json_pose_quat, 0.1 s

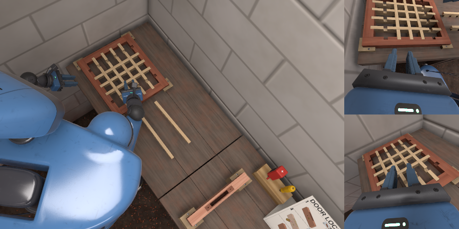R 482 -171 134, 83 32 -46, 36 -93 0, 28. L 462 115 99, 42 -66 -62, -85 -53 0, 28. Base. Camera -148 -362 1482, 35 -3 -94, 14 -99 9
{"right": {"position": [0.482, -0.171, 0.134], "rotation": [0.095, -0.839, -0.157, -0.512], "gripper": 0.028}, "left": {"position": [0.462, 0.115, 0.099], "rotation": [0.210, 0.787, -0.435, 0.383], "gripper": 0.028}, "base": [0.000, 0.000, 0.000]}

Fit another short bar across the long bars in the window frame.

{"right": {"position": [0.444, -0.177, 0.141], "rotation": [0.082, -0.827, -0.118, -0.543]}, "left": {"position": [0.469, 0.103, 0.091], "rotation": [0.225, 0.763, -0.498, 0.346]}}
